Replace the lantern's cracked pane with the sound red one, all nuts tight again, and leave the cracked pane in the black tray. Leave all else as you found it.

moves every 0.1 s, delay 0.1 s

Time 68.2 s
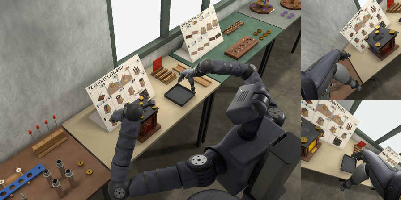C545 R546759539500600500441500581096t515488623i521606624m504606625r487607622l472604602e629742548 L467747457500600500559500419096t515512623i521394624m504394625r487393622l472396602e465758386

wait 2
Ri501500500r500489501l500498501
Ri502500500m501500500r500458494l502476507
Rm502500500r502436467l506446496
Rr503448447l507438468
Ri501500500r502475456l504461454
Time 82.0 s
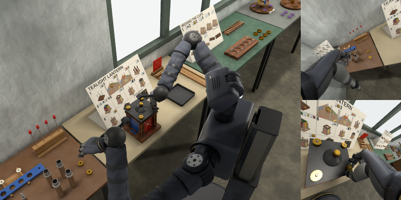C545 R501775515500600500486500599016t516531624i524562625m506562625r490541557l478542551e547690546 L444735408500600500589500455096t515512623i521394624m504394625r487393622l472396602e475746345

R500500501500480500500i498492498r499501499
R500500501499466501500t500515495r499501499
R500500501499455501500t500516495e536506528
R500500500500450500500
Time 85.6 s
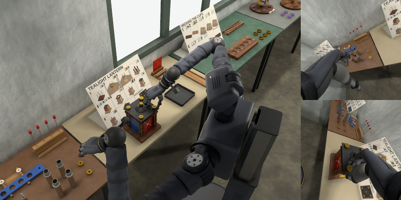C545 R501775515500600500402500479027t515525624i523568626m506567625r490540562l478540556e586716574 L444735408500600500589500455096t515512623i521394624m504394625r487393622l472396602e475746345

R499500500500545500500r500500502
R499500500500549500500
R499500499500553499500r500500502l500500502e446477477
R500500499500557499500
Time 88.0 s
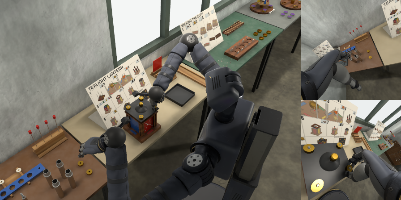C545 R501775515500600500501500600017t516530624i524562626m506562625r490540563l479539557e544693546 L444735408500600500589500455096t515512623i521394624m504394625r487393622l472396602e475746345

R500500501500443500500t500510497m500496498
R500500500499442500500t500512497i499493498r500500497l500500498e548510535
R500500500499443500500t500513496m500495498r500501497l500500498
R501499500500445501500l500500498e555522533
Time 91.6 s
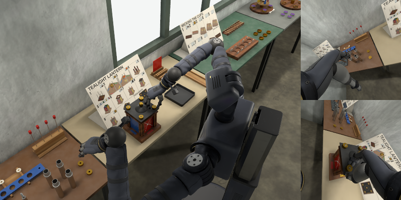C545 R501774515500600499401500489027t515526624i523568626m507568625r490542563l479539557e585718574 L445735408500600500589500455096t515512623i521394624m504394625r487393622l472396602e475746344

R499500500501547500500l500500502
R499500500500551499500e448479480
R499500500500556499500
R499500500501558499500l500501501e441482468
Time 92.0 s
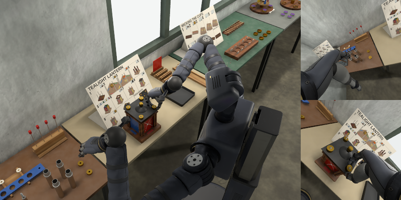C545 R501774515500600499418501558027t515526624i523568626m507568625r490540566l479538559e569711569 L445734408500600500589500455096t515512623i521394624m504394625r487393622l472396602e475746345

R500500499501559499500e447480463
R501500499501559499500e457471458
R501500500501556498500e468466457
R500499500500546498500e479473465
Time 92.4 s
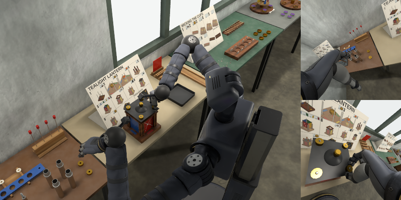C545 R501775515499600500490500600027t515526624i523568626m507568625r490540566l479539560e547701554 L444735408500600500589500455096t515512623i521394624m504394625r487393622l472396602e475746345

R500499499500533499500e488482475
R500500499500518500500
R501500500
hold
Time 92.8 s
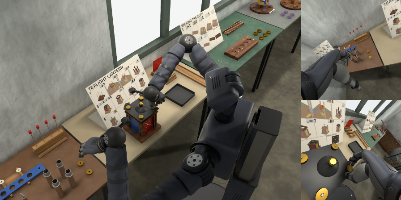C545 R501774515500600500531500595027t515526624i523568626m507568625r490540566l479539560e541693543 L444735408500600500589500455096t515512623i521394624m504394625r487393622l472396602e475746345

hold
R500500500t500504500i500495500m500496500
R500500500500499499500i500494500m500495500
R500500500500498500500t500504500i500494499
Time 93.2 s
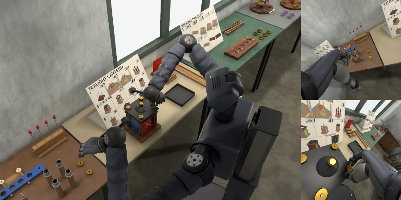C545 R501774515500600500531500595024t515527624i523566626m507566625r490540566l479539560e541693543 L445735408500600500589500455096t515512623i521394624m504394625r487393622l472396602e475746345

R500500500500498500500t500499500i500493499m500495500
R500500501500496500500i500498500m500495500
R500500500500493500500t500503500i500499500m500499500
R500500499500486500500t501510498i499498499m499499499r500500499l500500499e506495502
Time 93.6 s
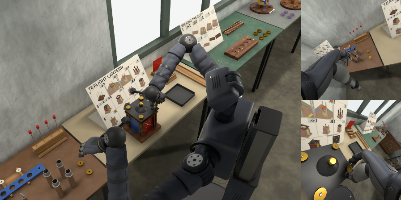C545 R501774515500600500526500597020t515526624i524561626m507561626r490540566l479539560e542693544 L445735408500600500589500455096t515512623i521394624m504394625r487393622l472396602e475746345

R500500499500477500500t501514497i499495498m499498498r500500497l501500497
R500500500500462500500t501510497i499495498
R500499501499449500500i499493498m500496498r500500497e531499525
R500499501499443501500t500509498r500500497l500500497
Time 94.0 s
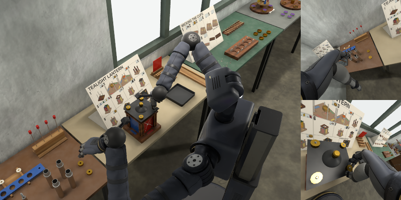C545 R501774515501600500482500598018t515530624i523563626m506562625r490540563l479539557e546692547 L444735408500600500589500455096t515512623i521394624m504394625r487393622l472396602e475746345

R500500501500442501500t500511497i499492498e547510535
R500499500500443501500t500513497m500496499r500500497
R500499500500445500500t500514496r500500497l500501498e555522534
R501500500500450500500m500495499l500501498
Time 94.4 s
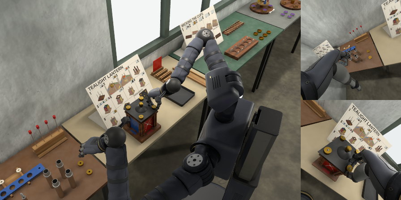C545 R501774515501600500414501551017t515530624i523562626m506561625r491540560l479539555e565696561 L445735408500600500589500455096t515512623i521394624m504394625r487393622l472396602e475746344

R500500500499455501500m500495498r500501498l500501498
R500500500499458500500l500501498e532517513
R500499500499461500500
R500499500500464501500i499492497r499501499l500501499
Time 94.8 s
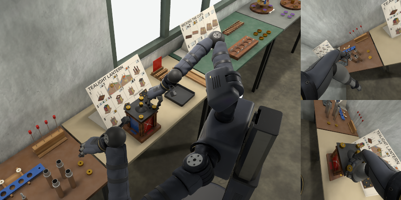C545 R501774515501600500401501486017t515530624i524562626m506561625r491541558l478541552e583705570 L445735408500600500589500455096t515512623i521394624m504394625r487393622l472396602e475746344

R500500500499465501500e507525509
R500499500500463500500e499536511
R500499500500462500500t501509498i499494499m500497499r500501499e491539509
R500500500500460500500e485536506
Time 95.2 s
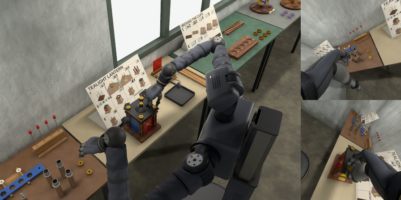C545 R501774515500600500422500438017t515530624i524562625m506561625r490542557l478541551e586715573 L445735408500600500589500455096t515512623i521394624m504394625r487393622l472396602e475746345

R500500500500454500500t500510497i499493498r500501499e475533502
R500500500500447500500t500510498r500501499
R500500500499452500500
R500499500499464500500t500511497m500496498
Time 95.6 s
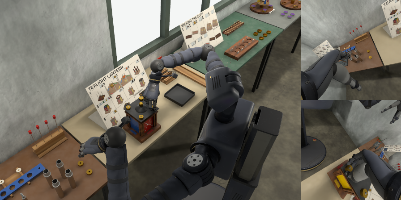C545 R501774515500600500480500402017t515530624i524562626m506562625r490543556l478542551e575728574 L444735408500600500589500455096t515512623i521394624m504394625r487393622l472396602e475746345

R500499500500480500500t500512496i499492497m500495498
Rt500511497i499492498m500496498
Rt500509498i499493498m500497499
R500499500500500500500
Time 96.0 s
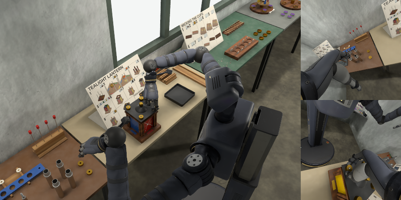C545 R501774515500600499505499400017t515530624i524562626m506562625r490543556l478542551e567730572 L445735408500600500589500455096t515512623i521394624m504394625r487393622l472396602e475746345

hold
Rt500508498i499494498m500497499
R501500500501502500500t500503499i499498499m500499499
R501500500501506500500t500499500i500501500m500501500
R500500500500515500500t500498500i500502500m500502500
R500500500500524500500t500497500i500503500m500503500
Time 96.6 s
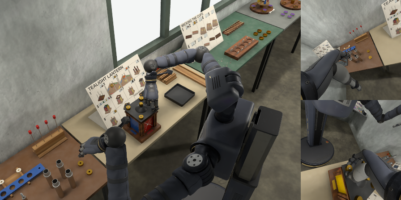C545 R501774515500600500502500400019t514528624i524563626m506562625r490543556l478542551e568730572 L444735408500600500589500455096t515512623i521394624m504394625r487393622l472396602e475746345

R501500500500536500500t500496500i500504500m500504500e531493507
R501499500500547500500i500504500m500504500r500500501
R501499500500548501500t501500500i500503500r500499502l500499504e532485503
R500500500500544501500r500498506l500499503
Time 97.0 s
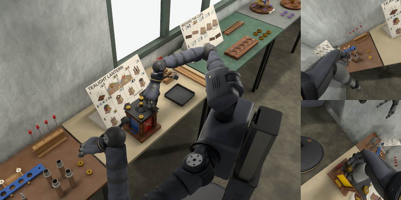C545 R501774515501600500452501412027t514525625i524567626m506567625r490543556l478542551e579727575 L444735408500600500589500455096t515512623i521394624m504394625r487393622l472396602e475746345

R500499500500541500500r500499504l501498506
R500500499500540500500r500497504l501499504
R500500499500540500500r500498504l500500503e498488498
R500500500500540500500l500500502
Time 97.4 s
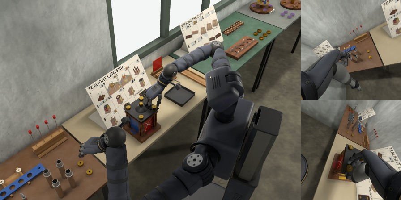C545 R501774515501600500410500457027t515526625i524568626m506568625r490541561l479539557e586722575 L445735408500600500589500455096t515512623i521394624m504394625r487393622l472396602e475746344

R500499500500543500500e478484494
R499499500500545500500r500501501
R499500500500548500500r500501501l500500501
R499501500500553499500r500501501e445480479
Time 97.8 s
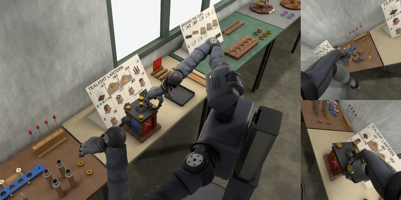C545 R501774515500600499402500518027t515526625i524568626m506568625r490539564l478539559e578716573 L445734408500600500589500455096t515512623i521394624m504394625r487393622l472396602e475746345

R500500499501557499500r500501501
R500499499501559499500r500500501e441482467
R500500499501558499500e451469459
R500500500501558498500e462458453
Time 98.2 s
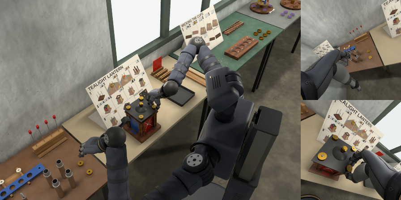C545 R501774515499600499446501584027t515526625i524568626m506568625r490540566l478540559e555709562 L444735408500600500589500455096t515512623i521394624m504394625r487393622l472396602e475746344

R501499500501554498500e472463456
R501499499500543499500e482477469
R500500500500529499500e490487480
R500500501500514499500
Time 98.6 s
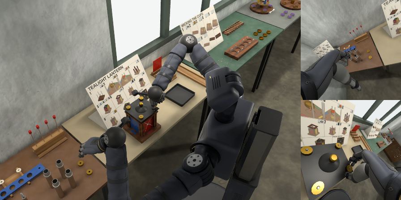C545 R501774515500600500519500598027t515526625i524568626m506568625r490540566l478540559e542694546 L444735408500600500589500455096t515512623i521394624m504394625r487393622l472396602e475746345

hold
hold
hold
Rt500506500i500494500m500495500
R500501500500499500500
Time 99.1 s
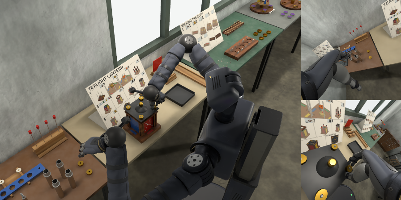C545 R501774515500600500531500595027t515526625i524568626m506568625r490540566l478540559e541693543 L445735408500600500589500455096t515512623i521394624m504394625r487393622l472396602e475746345

R500500500500498500500i500494500m500495500
R501500500500497500500t500500499i500494500m500495500
R501500500500496500500i500494500m500499500
R500500500500494500500t500504499i499498499m500499499
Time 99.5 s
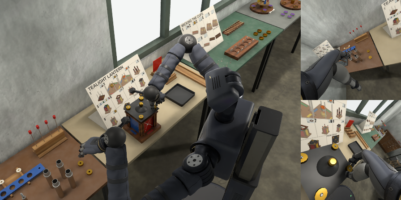C545 R501774515500600500529500596019t515529625i524562626m506564626r490540566l478540559e541693544 L444735408500600500589500455096t515512623i521394624m504394625r487393622l472396602e475746345

R500500499500486500500t500510498i499497498m500497498r500500499l501500499
R500500499500476500500t500515497i498496498m500495498r500500497l501500497
R501500500499462500500t500511497e520496515
R501500501499449501500t499509498r500500497
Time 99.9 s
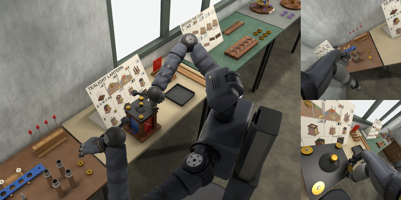C545 R501774515501600500514500599017t516530624i524561626m507563625r490540566l479540559e544693545 L444735408500600500589500455096t515512623i521394624m504394625r487393622l472396602e475746345

R501500501500443501500t499510497i499494498r500500497l500500498
R501500501500442500500t499511497i499493498r500500497l501500498e547511535
R501500501500443500500t500513497m499494498r500500497l501501498
R501500501500445501500t500514496r500500497l500501498e556522534
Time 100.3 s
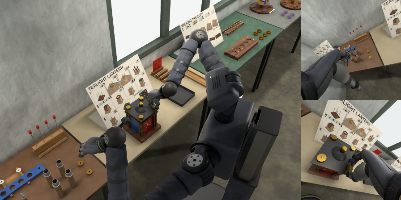C545 R501774515501600500434501575017t516530624i524561626m507563625r490540561l479540555e559694558 L445735408500600500589500455096t515512623i521394624m504394625r487393622l472396602e475746345

R501500501499450501500l500500498e551520525
R500500501499455500500t499513496r500501498l500500498e541515516
R500500501499458500500l500501498
R500500501499462501500
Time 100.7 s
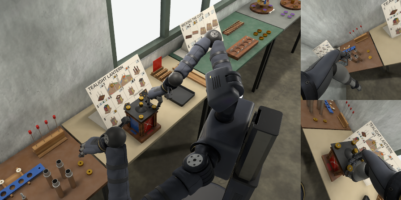C545 R501774515501600500400501509016t516531624i524561626m506563625r491540558l479540553e580702568 L445735408500600500589500455096t515512623i521394624m504394625r487393622l472396602e475746345

R499500501499465501500r499501499
R499500501499466500500e506526510
R499500501499464500500e500538512
R499500501499462500500t498513496r500501499e493540510
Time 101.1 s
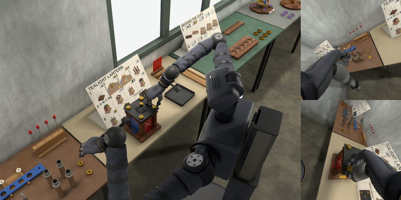C545 R501774515500600500410500456016t516531624i524561626m506563625r490541557l479541552e586710572 L445734408500600500589500455096t515512623i521394624m504394625r487393622l472396602e475746345

R499500501499461500500e485537506
R499500501500456500500e474537502
R499500501500448499500
R499500501499452499500
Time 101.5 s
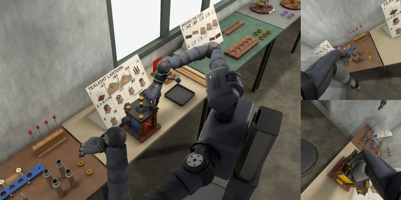C545 R501774515500600500443500418016t516531624i524561626m506563625r490542556l478541551e580726575 L445734408500600500589500455096t515512623i521394624m504394625r487393622l472396602e475746345

R499499500499463499500
R499499500499478500500
R499500500499491499500
hold
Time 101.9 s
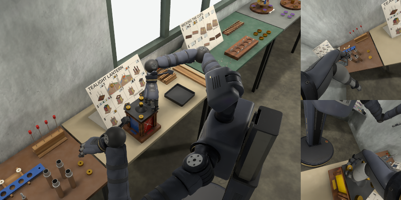C545 R501774515499600500504500400016t515531624i524561626m506563625r490542556l478541551e568731572 L444735408500600500589500455096t515512623i521394624m504394625r487393622l472396602e475746344

hold
R499499499500503500500t498511497r500501499
R499499499500508500500t499505499i500497499m500497499
R499500500500517500500t500499500i500501500m500501500r500499500e513494503
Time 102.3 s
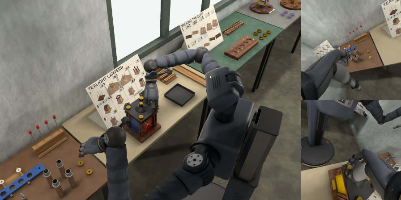C545 R501774515500600499505500400016t515531624i524561626m506563625r490542556l478541551e567731572 L445735408500600500589500455096t515512623i521394624m504394625r487393622l472396602e475746345

R499500500500527499500t500499500i500502500m500502500r500499500
R499500500500540499500t501498500i499504500m500503500
R500500500500548500500t501497500i499504500m500504500e534489505
R501499500500548500500t501496500
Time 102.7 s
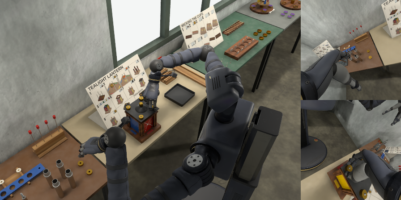C545 R501774515501600500466500406021t515528625i524564626m506565626r490542556l478541551e576729574 L444735408500600500589500455096t515512623i521394624m504394625r487393622l472396602e475746345

R501499499500543500500t500497500i500503500r500500501
R500500499500540500500t500499500r500499504l500499504
R500500500500540500500l500499503
R500500500500541500500r500499507l501497504e497485498
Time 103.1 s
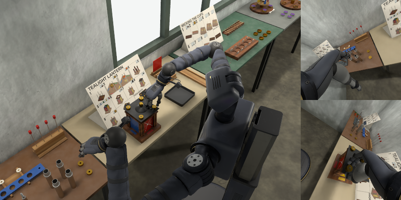C545 R501774515501600500416501446028t515525625i523568626m506568626r490541557l478541552e585724575 L445735408500600500589500455096t515512623i521394624m504394625r487393622l472396602e475746345

R500500500500541500500l500499504
R500499499500543500500l500499504e476484494
R499500500500545500500r500500502
R499500500501549500500r500500502l501500502e453481485
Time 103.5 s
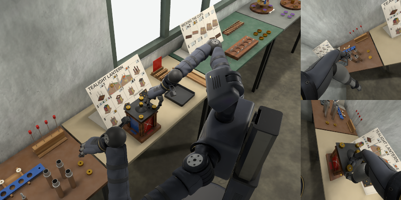C545 R501774515501600499400501505028t515525625i523568626m506568626r490540564l478539558e581718574 L445734408500600500589500455096t515512623i521394624m504394625r487393622l472396602e475746344

R499500500501554499500
R500500500501558499500e439481471
R500500499501559499500e443480466
R500500499501558499500e454465458
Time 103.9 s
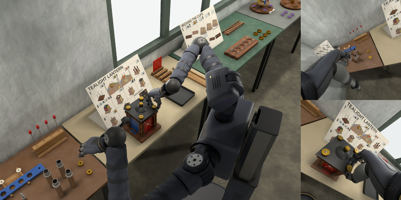C545 R501774515500600499433501574028t515525625i523568626m506568626r490540566l479539559e559711565 L445735408500600500589500455096t515512623i521394624m504394625r487393622l472396602e475746345

R500500500501558498500e465455453
R501498500501552499500e475463458
R501498499501541499500e484475469
R500500500500526499500e492485480
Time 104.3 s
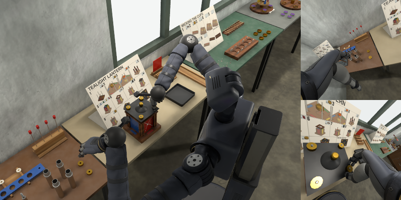C545 R501774515500600500500500600028t515525625i523568626m506568626r490540566l479539560e544696548 L444735408500600500589500455096t515512623i521394624m504394625r487393622l472396602e475746345

hold
hold
R501499500500500500500
hold
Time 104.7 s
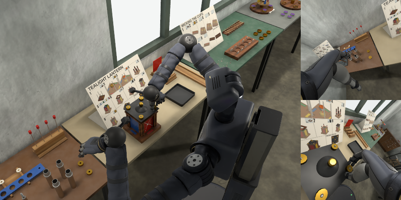C545 R501774515500600500531500595028t515525625i523568626m506568626r490540566l479539560e542692543 L444735408500600500589500455096t515512623i521394624m504394625r487393622l472396602e475746345

hold
Rt500506500i500494500m500494500
R500501500500499500500
R500501500500498500500i500493500m500494500
